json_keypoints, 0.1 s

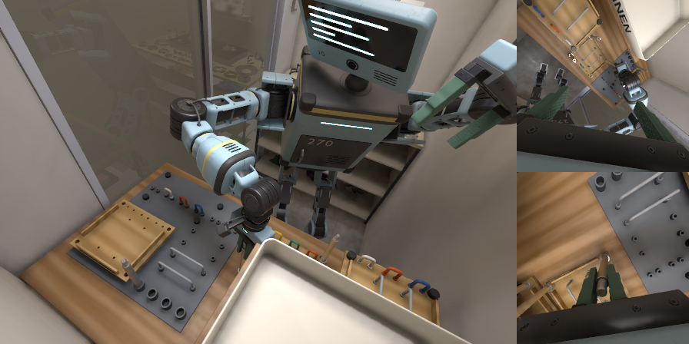R 535 -289 164, 14 -11 -98, -65 -76 0, 17. L 499 9 582, 3 -43 -90, 23 -88 42, 110. Base. Camera 851 -291 780, -72 2 -70, -7 99 10
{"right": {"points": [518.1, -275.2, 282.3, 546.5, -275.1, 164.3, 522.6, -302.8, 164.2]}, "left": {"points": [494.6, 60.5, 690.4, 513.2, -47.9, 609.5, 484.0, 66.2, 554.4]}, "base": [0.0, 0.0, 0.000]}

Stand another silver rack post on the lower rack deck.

{"right": {"points": [517.9, -275.4, 278.3, 541.0, -281.4, 160.2, 528.0, -296.6, 160.2]}, "left": {"points": [494.5, 60.7, 690.4, 513.1, -47.7, 609.6, 483.9, 66.3, 554.5]}}
